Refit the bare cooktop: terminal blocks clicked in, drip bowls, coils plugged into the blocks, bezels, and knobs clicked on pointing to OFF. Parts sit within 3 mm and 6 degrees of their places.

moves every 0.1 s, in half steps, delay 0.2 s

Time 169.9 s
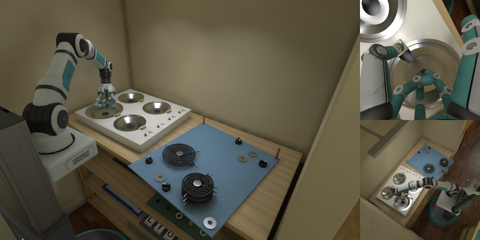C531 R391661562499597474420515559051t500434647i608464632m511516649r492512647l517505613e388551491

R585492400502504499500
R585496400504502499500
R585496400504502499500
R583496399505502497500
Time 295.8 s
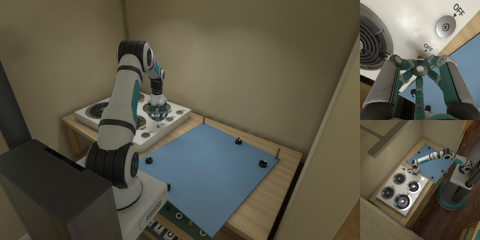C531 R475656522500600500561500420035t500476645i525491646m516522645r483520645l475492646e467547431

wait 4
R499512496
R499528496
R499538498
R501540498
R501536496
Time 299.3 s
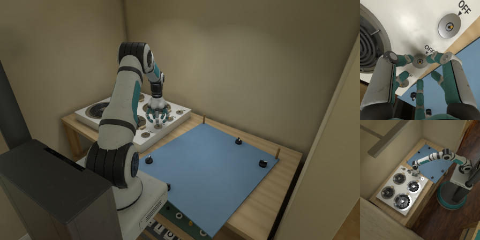C531 R474661521500600500561501421056t500463647i534489646m521529647r479529647l466489646e467548432

R492500412500486500500t500504499i495501499m496495498r504495498l505501499
R489500395500482500500t500514494i480506492m488483491r512483491l519506492
R488502384500482500500t500501500i499500500m499499500r501499500l501500500
R487504380498482499500t500507498i491503497m494492497r505492497l509503497
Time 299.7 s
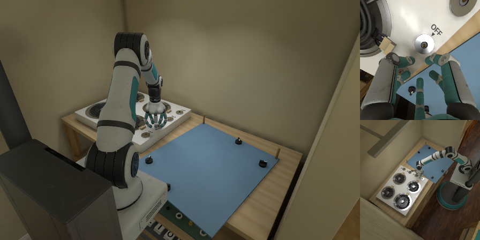C531 R473661506500600501568501426044t500469646i529490646m517523646r483524646l471491646e466540425

R487504380498480499500t500494503i509497504m506508504r494508504l492497504
R488506382498480499500
R488508388498482499500
R490514405498486499500i503499501
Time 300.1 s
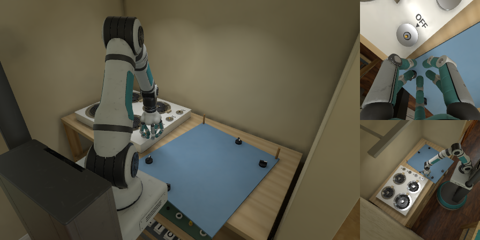C531 R470662480500600501578500437034t500473645i524492645m514519645r485520645l476492645e464527411

R492518427500488500500
R497520453l499500500
R499518475498498501500
R501510490
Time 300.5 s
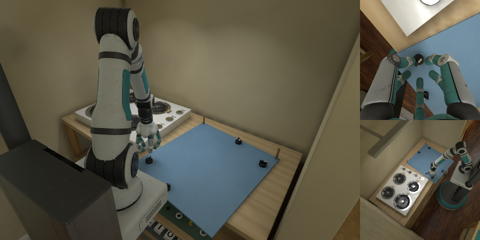C531 R467666462501600501584500445044t500470647i529491647m518524646r482524646l472491647e463521402

R501502496500500500500
R501498498
hold
hold
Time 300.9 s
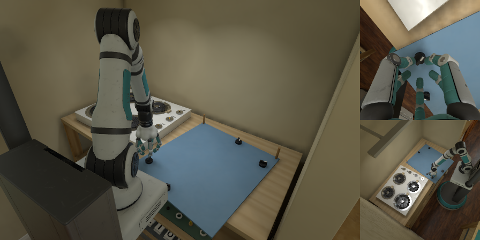C531 R467668460500600500584500446044t500470647i529491647m518524646r482525646l471491647e463522402

hold
R501514498
R501532498
R502540499
R502540499
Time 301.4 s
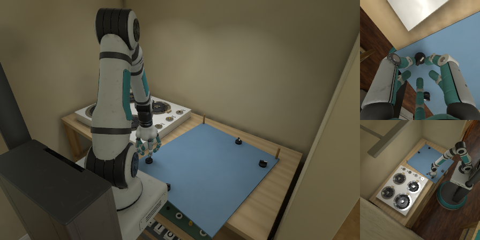C531 R467669460500600500584500446044t500470647i529491647m518524646r482525646l471491647e463522403

R501530496
R501518496
hold
R501500498
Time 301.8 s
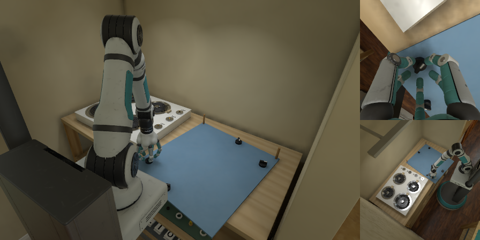C531 R467678460500600500584499446044t500470647i529491647m518524646r482525646l471491647e464527410

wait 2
R501500498t500503500i497501500m498498500r502498500l503501500
Rt500505500i495502500m497496500r503497500l505502500
R501500496t500505500r503497500
R501500496t500505500i495502500m497496500r503496500l505502500
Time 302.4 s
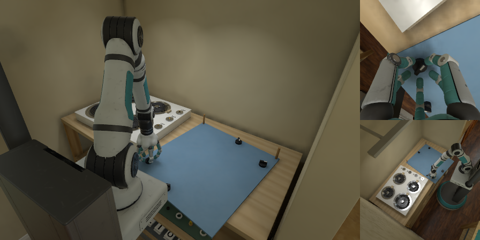C531 R467679460500600500584500446044t500470647i528491647m518524646r482524646l471491647e464527411

R501502498t500505500i495502500m497496500r502496500l505501500
Rt500505500i495502500m497496500r502496500l505501500
R501500498t500505500i495502500m497496500r503496500l505502500
R501500496t500505500i494502500m497496500r503496500l505502500
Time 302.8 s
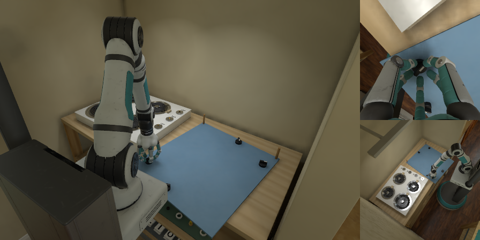C531 R468680460500600500584500446032t500477647i523493647m514519647r485520646l477493647e464528412

R501502496t500505500i494502500m497496500r503496500l505502500
Rt500505500i499500499m497496500r500499500l501500499
R501502498t500505500m497496500r499500500l500500499
Rt500505500m497496500
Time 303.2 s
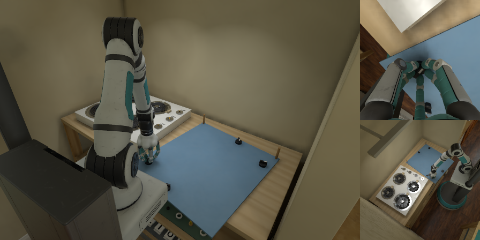C531 R468680460500600500584500446021t500483647i518495648m511515647r488517647l482494647e464528412

Rt500505500m497495500
Rt500500499m497495500
Rt500502499i499500500m499498499r501498499
Rt500508496i491503496m495492495r507491495l509504496
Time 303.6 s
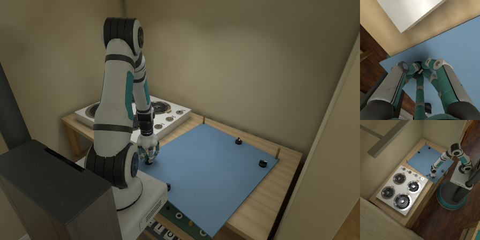C531 R467680461500600500584500446015t500488647i518494646m508511647r488517647l481493647e464528412

Rt500515492i483505490m490487489r511485490l517507490
Rt500518489i479506487m487482484r513482487l522508486
Rm488481484r508484489l518507488
Rt500513492i484504490m491483487r505486492l512507492
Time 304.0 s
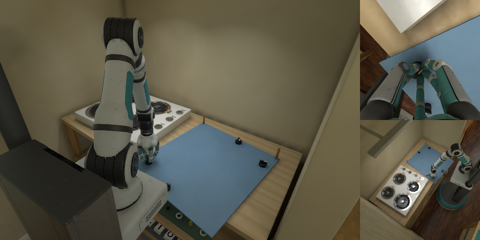C531 R467680461500600500584500446010t500489647i515496645m506510647r491515645l485494645e464528412

Rt500514491i483504490m490481486r506485492l512508492
R501498496t500515491i482504489m490480485r506485491l513509491
R501484496t500513492i484503491m492482488r505486493l511509493
R499466502500502500500t500511494i488502493m495485490r502490495l507508495
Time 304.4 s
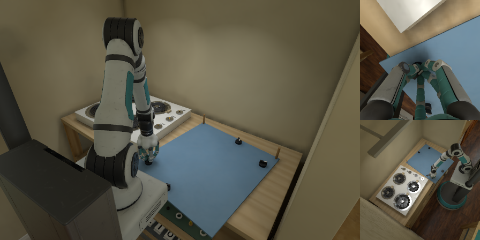C531 R468680461500600500584500446008t500490646i514496645m505510646r492514645l487493644e464528412

R493446523500508500500m495484490
R490430549500512500500r502489495l507508495
R487428575500518500500
R482434593500524500500
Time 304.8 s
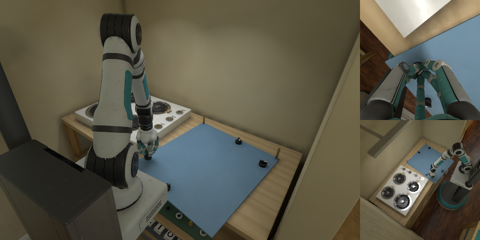C531 R467672464500600500582500442009t500490646i514496645m505510646r492514645l487493645e463525408

R479440602500526500500t501511493m495483490r501489495l507509495
R479444600502526501500
R483452587502522501500
R486462571500518500500t501512493i488502493m496482489r500488495l506509495
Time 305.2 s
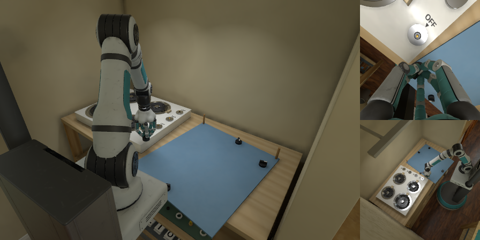C531 R463658485500600500570499429009t500490646i514496645m506510646r492514645l487494645e461526409

R490474549500514500500
R494482527502508501500
R499490512502504501500
Rt501512493m497482489l506510495
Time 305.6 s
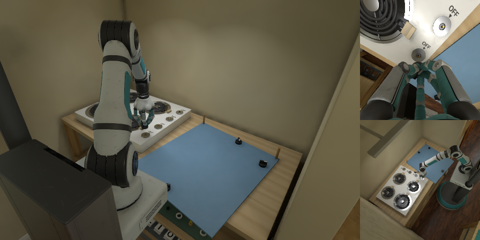C531 R460651499500600499561499421009t500490646i514496645m506509646r492514645l486494645e460530415

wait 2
Rt501512493i487502493m497481489r499488495l506511495
Rt501512493
Rt501512493l505511495
Rt501512492r498488495
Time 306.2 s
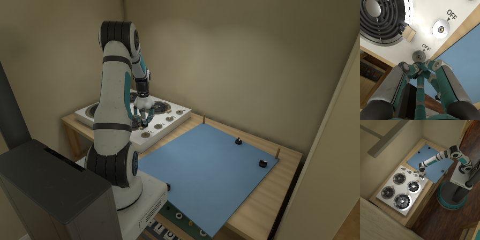C531 R460650501500600500560500420009t500490646i514496645m506509646r492514645l486494645e460531416

Rt502512492l505512495
R501502496t502512492
R501516498499498502500t502513492
R500532500t502513492r498487495
R502540501499498502500t502513492i487502492
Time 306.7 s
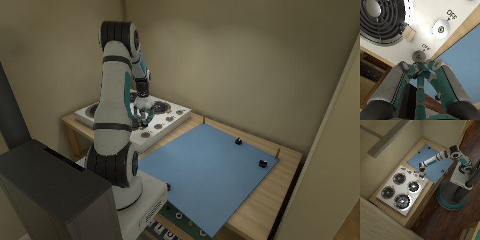C531 R460651500500600500560500420009t500490646i514496645m506509646r492514645l486494645e460531416

R502540501t502513492
R502534499t502513492
R501524496t502513492
R501516496t502513492
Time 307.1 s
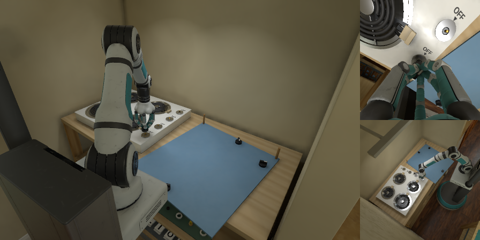C531 R460659501499600499561500421009t500490646i514496645m506509646r492514645l486494645e460534420

R501508498t502513492l504513495
R501502498t502513492
Rt502513492
Rt502513493i487501493
